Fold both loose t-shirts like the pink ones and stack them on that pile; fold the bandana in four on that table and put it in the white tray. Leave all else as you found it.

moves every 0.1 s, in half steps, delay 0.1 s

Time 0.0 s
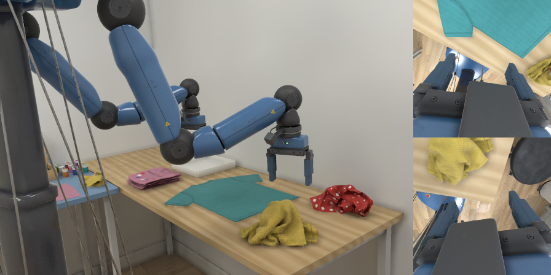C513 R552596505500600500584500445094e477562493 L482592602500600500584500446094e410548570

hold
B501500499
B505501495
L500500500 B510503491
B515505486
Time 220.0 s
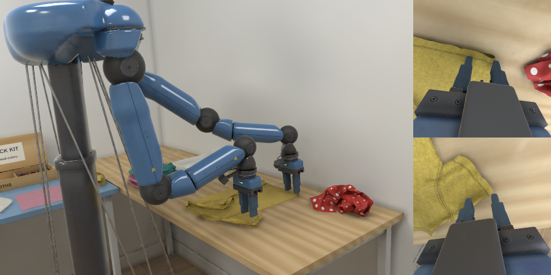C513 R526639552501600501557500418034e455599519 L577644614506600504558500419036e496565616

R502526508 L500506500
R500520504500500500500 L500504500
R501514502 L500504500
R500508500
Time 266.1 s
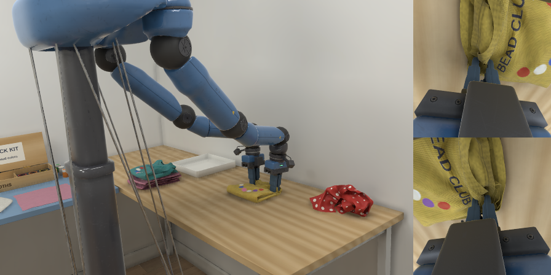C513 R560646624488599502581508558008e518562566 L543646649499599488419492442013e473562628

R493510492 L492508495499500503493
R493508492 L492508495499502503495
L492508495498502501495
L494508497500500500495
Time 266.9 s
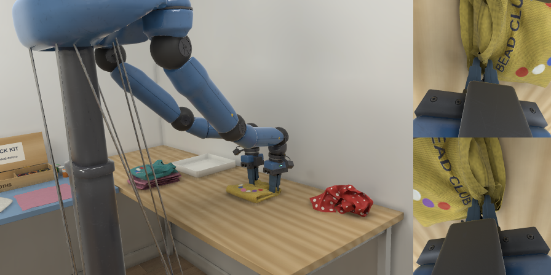C513 R559646624489599503581508558008e517565564 L542646648499599488419492442010e471564627

R498510497
hold
hold
R495502496 L495502499
R494494494 L494492497
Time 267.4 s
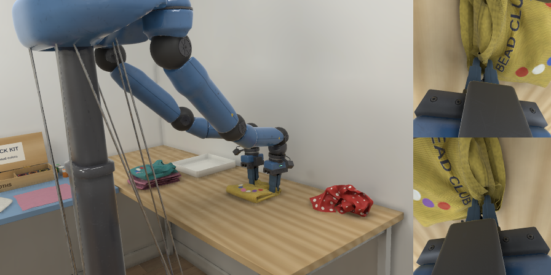C513 R559646624488599503581508558008e517564564 L542646648499599488419492442010e471564627

R494482494498500501500 L492482498
R492470495 L491472496501500502500
R492466495498500501500 L492466495
R492466495 L494464494501500502500
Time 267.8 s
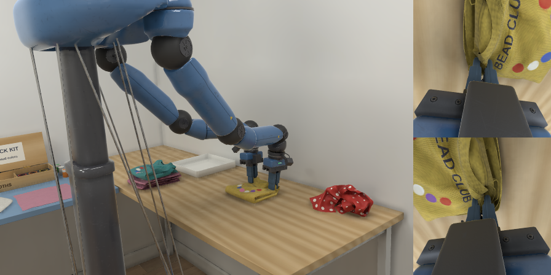C513 R558643623488599502581509558008e514567562 L540642648498599488419491442009e468567626

R492468495 L492470495
R495474496 L494474497
R496480498 L496480498
R496486498 L499486498
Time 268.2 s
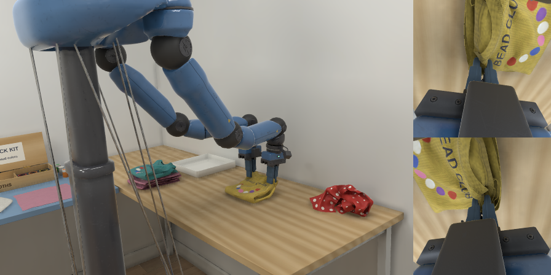C513 R557636622488599502581509558008e513569560 L539635647498599488419491442009e466569625

hold
hold
hold
hold
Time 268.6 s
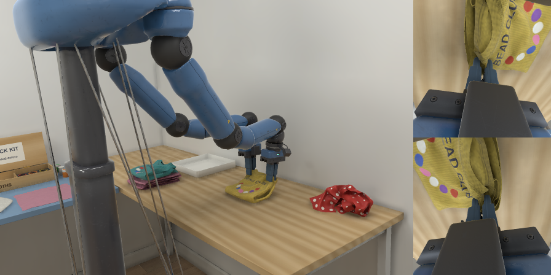C513 R556634622488599502581509558008e512570560 L539633646498599488419491442009e466570625

hold
R495488496501498497500 L492488495502500499500
R488474491504498495500 L485476490504500495500
R478462487508500493500 L476464484507500491500
R473456481508500490500 L470456481508500490500
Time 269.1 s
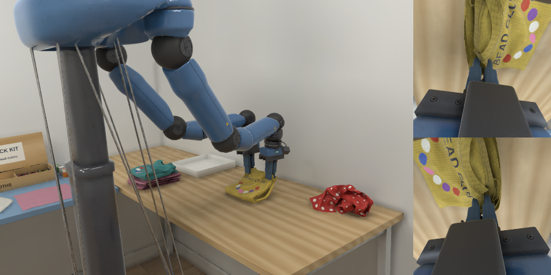C513 R555630621490599504581506559008e510572558 L537630645500600490419494442009e463572623

R471454478509500488500 L469456479510502489500
R470456481509500488500 L470458481510502489500
R470460481510500489500 L473462481508500490500
R470464481510502489500 L474464483508500490500
